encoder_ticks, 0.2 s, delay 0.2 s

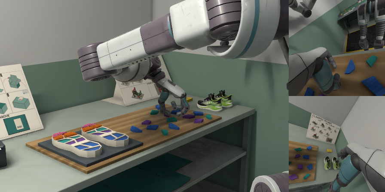R joints 72 48 -49 120 -130 96 -125, 651 -183 333, 0 0 -100, 100 0 0, 119, tips 21 -14 152, 30 130 154, 6 130 155. L joints 74 37 -79 84 107 -75 -81, 629 97 47, -1 0 -100, 49 87 0, 11, tips 24 -36 134, 26 -81 135, 9 -55 92. Torso joints 556. Base. Camera -873 719 539, 92 -30 -24, -31 -95 0
2866,2593,1489,3416,566,3141,621,119,21,-14,152,30,130,154,6,130,155,2889,2474,1146,3002,3270,1196,1125,11,24,-36,134,26,-81,135,9,-55,92,556,0,0,2048

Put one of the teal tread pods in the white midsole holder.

2866,2593,1490,3416,566,3141,622,119,21,-14,152,30,130,154,6,130,155,2897,2369,1133,2977,3212,1302,1303,11,24,-37,134,26,-81,135,9,-55,92,556,0,0,2048
